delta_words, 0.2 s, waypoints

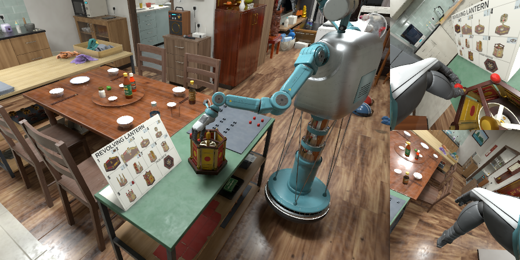R 586 236 1747, 0 100 0, -62 0 78, 96, tips 15 -12 123, 21 106 124, 4 106 125. L 16 713 981, -4 100 1, 72 3 69, 10, tips 15 -32 125, 21 -59 127, 4 -57 125. Base. Camera 927, 0 55 83, 100 0 0

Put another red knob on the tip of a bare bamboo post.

L left 1 down 1 tipaway 2 close 10t499492498i500503499m500505497 B500500500
